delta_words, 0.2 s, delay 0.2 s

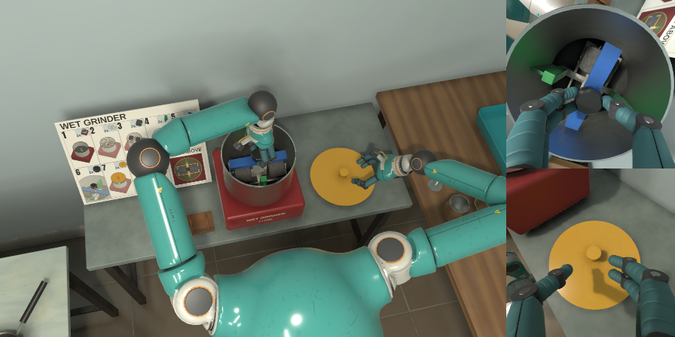R 356 1315 676, -57 78 26, 42 0 91, 51, tips 0 -35 145, 12 34 147, -12 34 147. L 28 1151 650, -2 100 0, -58 -1 82, 31, tips 0 23 145, 12 -25 147, -12 -25 146. Base. Camera 1402, 1 89 46, 100 -1 0

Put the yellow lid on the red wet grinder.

R left 1 close 1t500500500i500500500m500500500 L left 1 away 1 cw 53 close 15t500489497i500512497m500511497 B500500500
